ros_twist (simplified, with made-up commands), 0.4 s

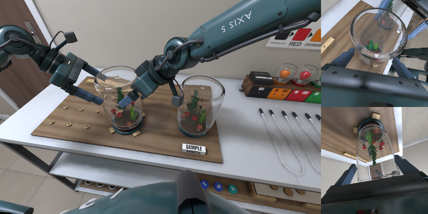R 437 151 1020, 21 65 -73, -96 30 0, 110. L 435 266 1023, 24 -64 -73, -94 -33 -2, 110. Base. Head 10 45. Camera 110 14 1295, 70 12 -70, 17 -99 0

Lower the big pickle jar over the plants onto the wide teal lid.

right_twist: {linear: {x: -0.001, y: -0.001, z: -0.031}, angular: {x: 0.00, y: 0.00, z: 0.00}}
right_gripper: {position: 0.110}
left_twist: {linear: {x: -0.003, y: -0.002, z: -0.029}, angular: {x: 0.00, y: 0.00, z: 0.00}}
left_gripper: {position: 0.110}
cmd_vel: {linear: {x: 0.000, y: 0.000}, angular: {z: 0.000}}
head: {pan: 0.00, tilt: 0.00}
